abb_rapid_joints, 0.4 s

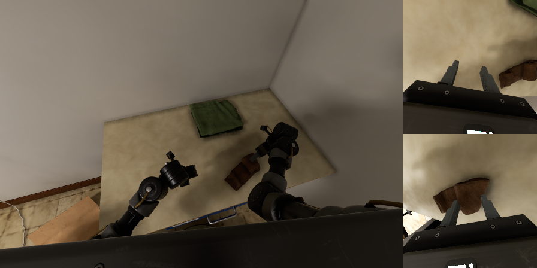R joints 20 -8 39 81 -14 -105 -47, 481 -317 874, -2 33 -94, 46 -84 -31, 50. L joints 4 6 -40 107 -18 -85 70, 403 31 911, 34 -16 -93, 14 -97 22, 51. Torso joints 944. Base. Head -5 55. Camera 121 -6 1629, 57 -5 -82, -9 -100 0
T_ROB_R: MoveAbsJ [20.2,-8.3,39.4,80.8,-14.2,-104.8,-47.2], vmax, fine, tool0;
T_ROB_R: g_MoveTo 50.4;
T_ROB_L: MoveAbsJ [4.3,6.4,-40.3,106.8,-17.8,-84.5,69.5], vmax, fine, tool0;
T_ROB_L: g_MoveTo 50.5;
Set_torso [944.1];
Set_base [0.0,0.0,0.0];
Set_head [-5.1,55.0];

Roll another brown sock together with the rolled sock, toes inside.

T_ROB_R: MoveAbsJ [23.8,-5.7,41.9,73.3,-12.4,-106.6,-46.9], vmax, fine, tool0;
T_ROB_R: g_MoveTo 53.4;
T_ROB_L: MoveAbsJ [4.3,6.4,-40.3,106.7,-17.8,-84.5,69.6], vmax, fine, tool0;
